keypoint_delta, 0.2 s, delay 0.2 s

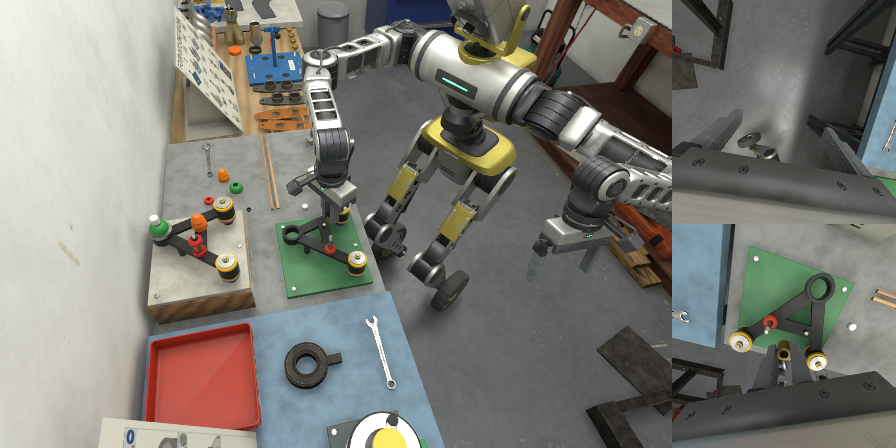R 9 676 574, 1 100 1, -68 0 74, 17. L 461 628 402, 6 97 -25, -98 0 -22, 110. Base. Camera 836, 3 78 63, 100 -3 0

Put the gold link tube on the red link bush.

R501506470487500511509500487 L500500500 B500500500
